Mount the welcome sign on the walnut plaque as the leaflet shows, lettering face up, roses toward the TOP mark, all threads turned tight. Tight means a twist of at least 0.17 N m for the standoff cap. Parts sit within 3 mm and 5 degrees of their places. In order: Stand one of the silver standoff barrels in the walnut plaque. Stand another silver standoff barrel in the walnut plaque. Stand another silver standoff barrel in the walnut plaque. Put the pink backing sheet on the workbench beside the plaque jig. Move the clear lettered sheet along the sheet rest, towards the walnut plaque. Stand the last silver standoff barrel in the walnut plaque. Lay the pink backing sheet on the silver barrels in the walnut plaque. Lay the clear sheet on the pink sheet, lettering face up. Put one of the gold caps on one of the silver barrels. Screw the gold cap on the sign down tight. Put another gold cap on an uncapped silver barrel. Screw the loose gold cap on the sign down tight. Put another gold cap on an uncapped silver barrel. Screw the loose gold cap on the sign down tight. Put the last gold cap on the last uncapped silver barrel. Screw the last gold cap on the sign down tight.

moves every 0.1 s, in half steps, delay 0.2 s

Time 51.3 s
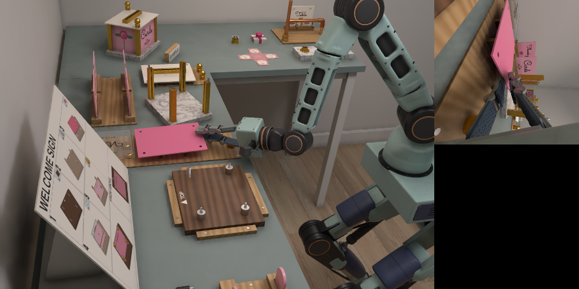C535 R504683524413524544470405494011e590584513

hold
R500494500
R500472500
R502452500
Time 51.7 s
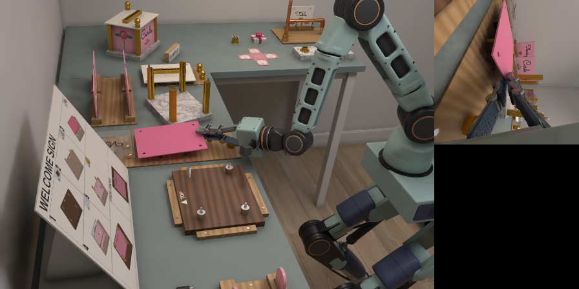C535 R504682524413523544471404494005e590584513

R502444498502500498500
R507444487
R513446468500498502500
R524452444500494502500
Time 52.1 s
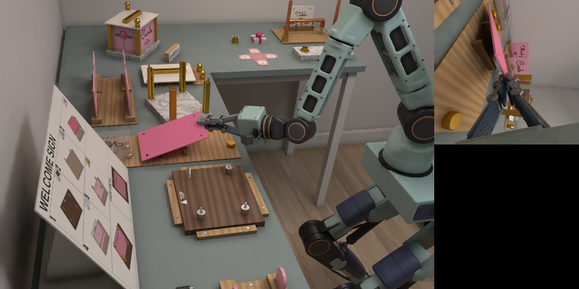C535 R504673523413524544470405494002e598578512

R534464426500492500500
R541470415500490500500
R544476411502490500500
R546482412502492500500
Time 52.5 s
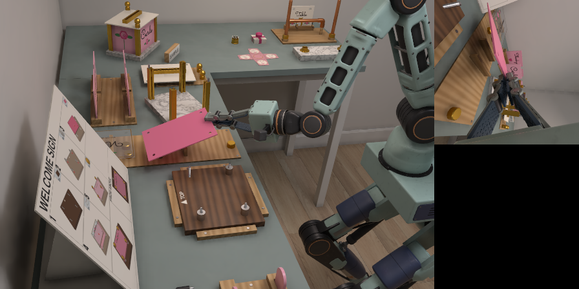C535 R511663510411525540470405492002e610571508

R550486410504494501500
R551492413503496503500
R553496413503498503500
R555500416503498503500
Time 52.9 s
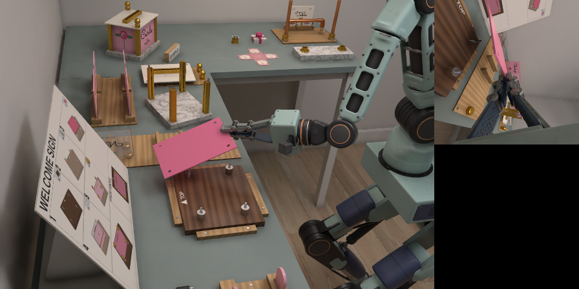C535 R521659491409524535471405489002e617569502

R555500414503498503500
R555500414503498503500
R555502414503498503500
R555504414505500503500e468528448
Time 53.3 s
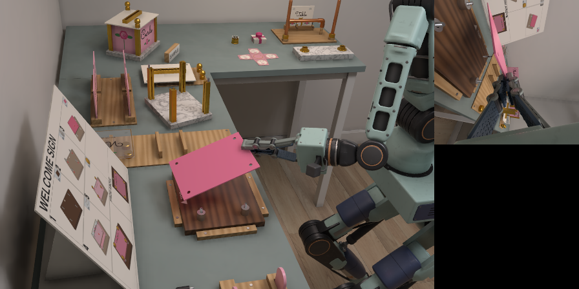C535 R533659472409521535472405486002e615570494

R553508415505502503500e462536439
R553514417503506505500
R555518416503508507500e480548412
R554522418505508507500e508544404
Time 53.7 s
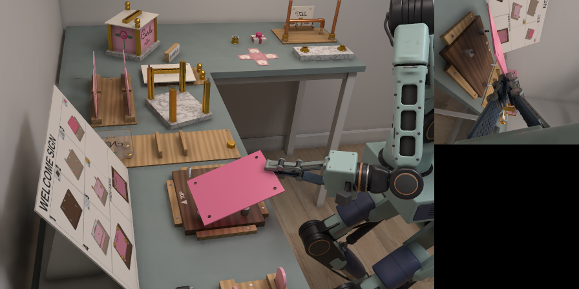C535 R546660453409519536474405482002e610576483

R552524421505510507500e532542400
R546522428503510507500e542538409
R536518446501506504500e539528435
R523510468500502502500e529516461
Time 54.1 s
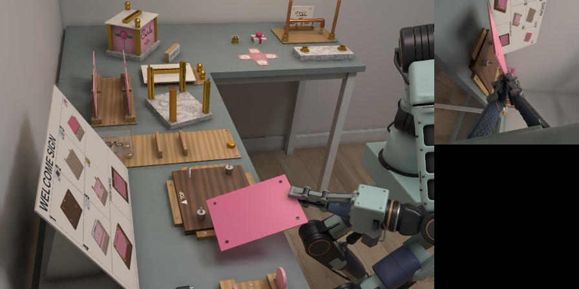C535 R557665436411513544476405481002e610586462

R509504486e514506484
hold
hold
hold
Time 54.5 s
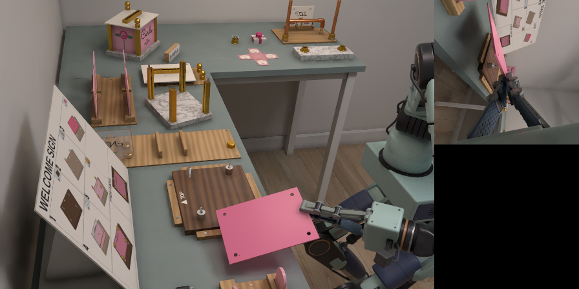C535 R561667430412512546477404482002e616590452

R502516502499500506500e510512484
R501534504498500510500e517524467
R503542503499498512500e521530459
R503542505499498512500e525532458
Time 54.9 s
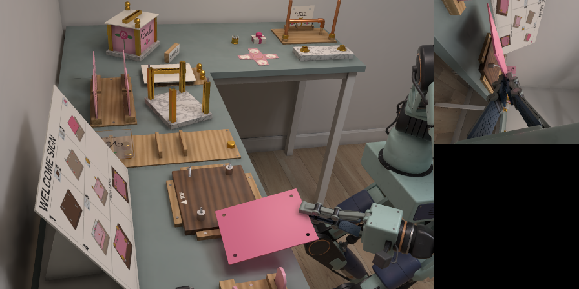C535 R561668430412511546478404482002e617591451

R503542505498498510500e527532461
R503540505498498510500e524534464
R503538505498498510500e515534468
R501534504498498508520
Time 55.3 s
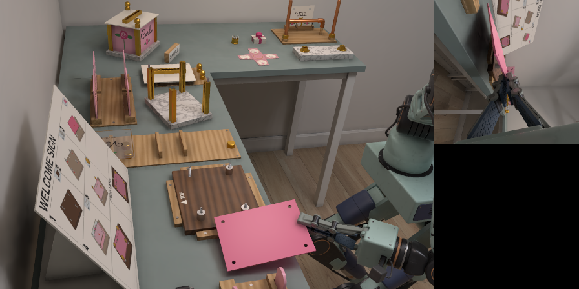C535 R562679431411503545488402483002e622598442

R502518502499500504500
hold
R500500500
R500502500
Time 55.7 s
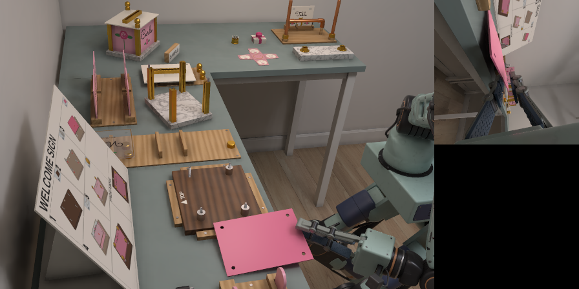C535 R562684432410499544493402483023e624605436

R500508500499500504500
R500514502496498507500e514520483
R500518502496498509500e523524478
R503518503498498510500e521526478
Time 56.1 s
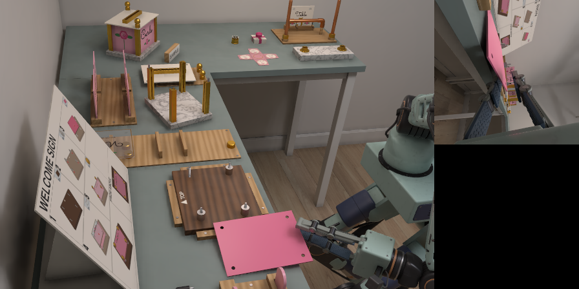C535 R562685432410498544495401484026e624606436

R506518501498498508500e514526481
R511514498498498508500e512522484
R523510489e523516487
R534506483e542510486
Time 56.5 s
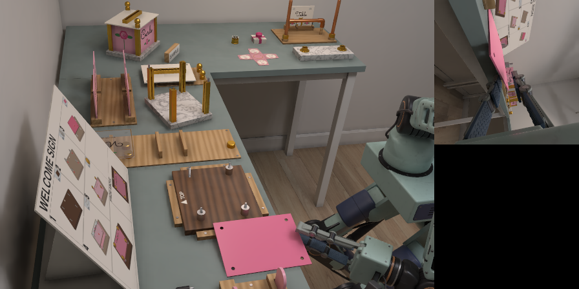C535 R563689432410493543502401486026e628611431

R539504482e541504490
R536502485
R521502490
hold
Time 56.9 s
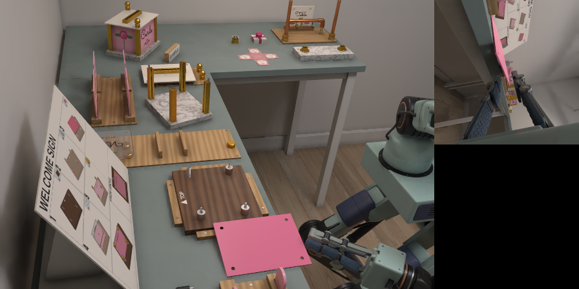C535 R570691429410491542503401486026e635614428

hold
hold
R502468500497498493500
R500436502495494485497
R487414514492490478500
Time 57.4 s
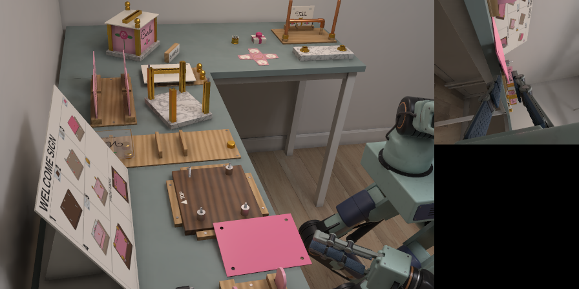C535 R572691428410491543503401486026e636614428

R467414528493488476500
R447432548493488476500
R429454563493488476500
R422466567494488478500
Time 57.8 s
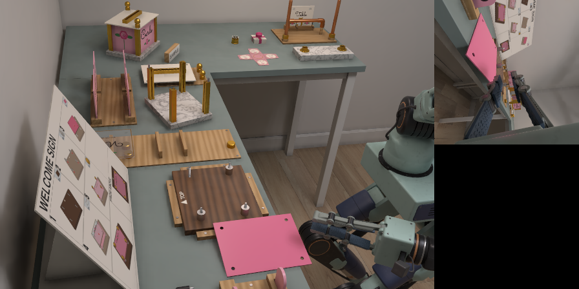C535 R569675431407507536489401491023e635592444

R422470569494488478500
R422472567494490478500
R420474569494490478500
R419478571494490480500
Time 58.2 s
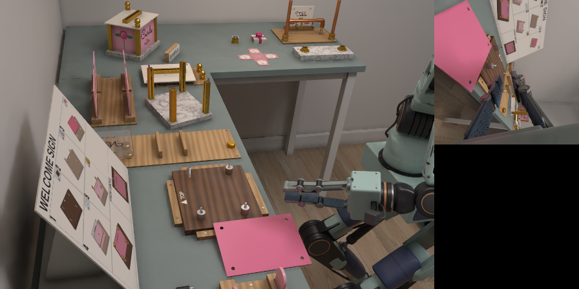C535 R553666445407524527473404494023e632574468

R421482571494490482500
R420488569494490482500
R417496572496490483500
R415502572495492485500
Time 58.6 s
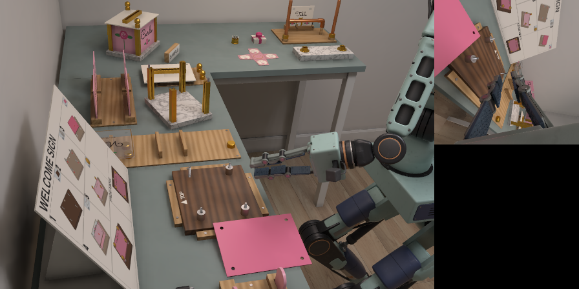C535 R537662458409537519461408495023e634566489

R415506570495492487500
R414512569495492487500
R415516570497492487500
R415518570497492487500
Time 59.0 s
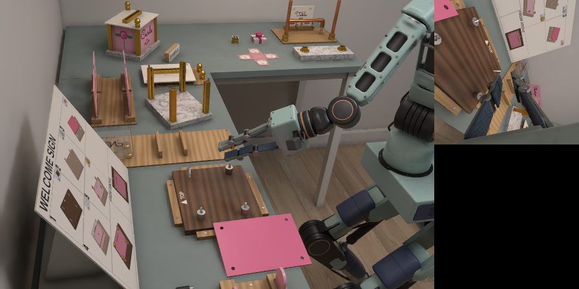C535 R517661475414550510449414496023e633565497

R416518568496494489500
R414518569496494489500
R416518568496492489500
R415518572494494489500
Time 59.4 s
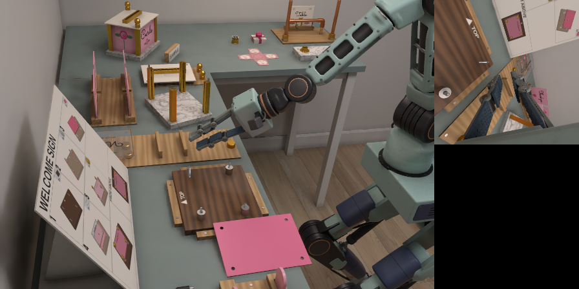C535 R501664489418558505442418495023e622567497

R415518570494494489500
R416516566496492489500
R419516562496494491500
R434514549495496493500
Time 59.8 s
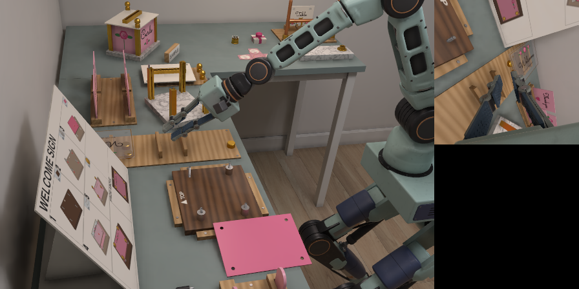C535 R484668504424565499435424494023e606573508

R452510535497496495500
R474504517
R491502504
hold
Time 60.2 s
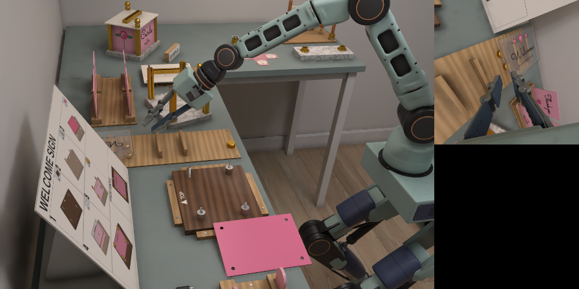C535 R468671517429571494430429493023e594581516

R500498500500500500500
hold
hold
R491510502505506513500
